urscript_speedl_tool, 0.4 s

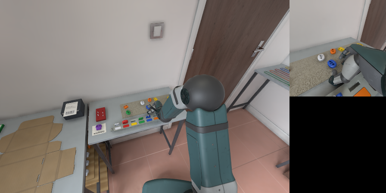R 40 662 566, -58 74 34, 50 -1 86, 29, tips 17 16 107, 16 77 107, 7 44 74. Base. Head 7 44. Camera 683, 0 69 72, 100 0 0

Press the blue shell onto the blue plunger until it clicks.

speedl(in_tool([0.016, -0.002, 0.014, 0.53, -1.23, -1.12]), a=5)
rq_move(178)
set_thumb([-0.003, 0.001, 0.000])
set_index([0.000, 0.000, 0.000])
set_middle([0.000, 0.000, 0.000])
set_base([0.000, 0.000, 0.000])
set_head([0.00, 0.00])
